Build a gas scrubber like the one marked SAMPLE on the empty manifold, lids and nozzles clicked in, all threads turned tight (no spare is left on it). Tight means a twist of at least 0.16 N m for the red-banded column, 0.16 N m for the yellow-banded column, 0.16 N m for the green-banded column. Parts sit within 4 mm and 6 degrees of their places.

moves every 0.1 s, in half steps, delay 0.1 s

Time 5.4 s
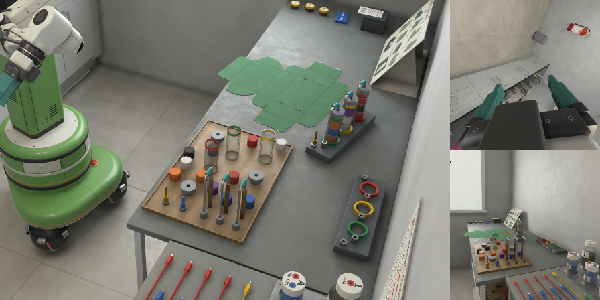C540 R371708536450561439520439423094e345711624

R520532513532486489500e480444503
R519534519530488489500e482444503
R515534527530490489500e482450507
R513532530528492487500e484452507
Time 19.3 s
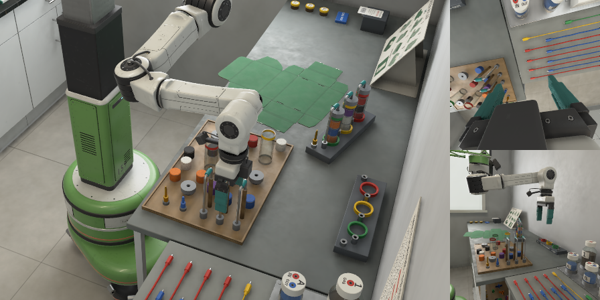C540 R516746501500600500461500408094e454701559

hold
hold
R486510514500500500460e478490511
R469524531500498500460e457486523
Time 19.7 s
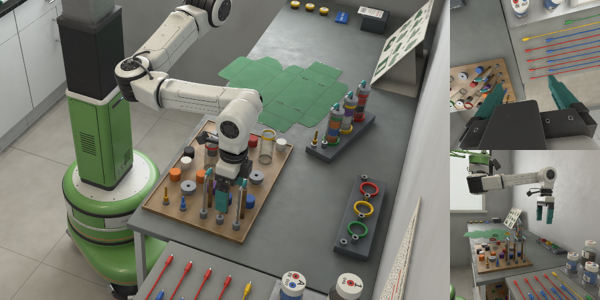C540 R516746501500600500461500408094e454701559

R450538548500498500460e439506540
R438550562500496500500e430532556
R430560574502496500460e424542570
R427564580502496500460
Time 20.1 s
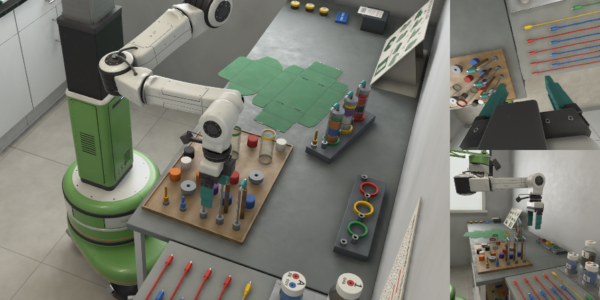C540 R505755512500600499463499407077e443703567

R433566586500496500460
R443566592500494500462
R455566601502494500500
R465568605502494500500e455538589
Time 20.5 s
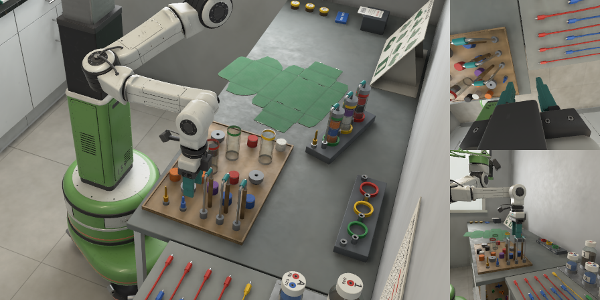C540 R492769531500600499466499406041e428713585

R476568607500494500500
R485568606500496500500
R489572598502496500500
R491574584
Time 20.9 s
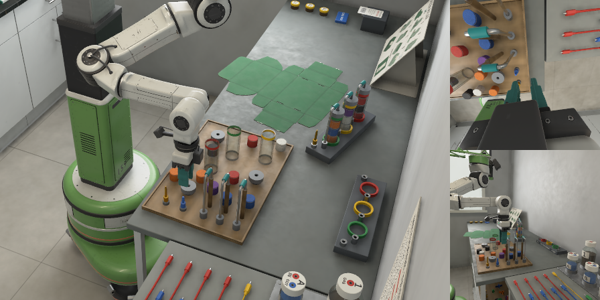C540 R487784553500600500469500405026e420722604

R494570558
R497558532
R498540512500500500500
R500522504
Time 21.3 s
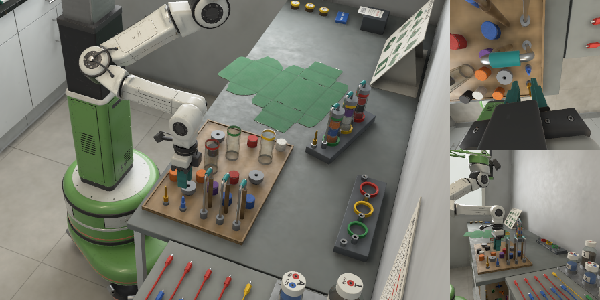C540 R486798564500600500470500405026e419728616

R500510500
R500506498
hold
R500500500
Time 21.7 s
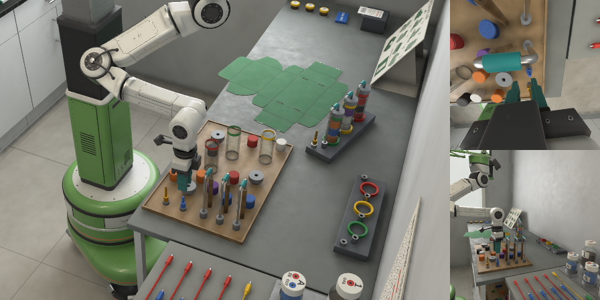C540 R486800564500600500470500404026e419730617

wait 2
R496520490
R495542480
R497556484
R498558494
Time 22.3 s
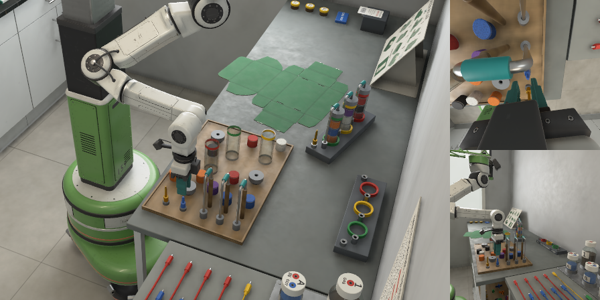C540 R485804562500600500470500404026e420731616

R498544500
R498524500
R500510500
R500506500
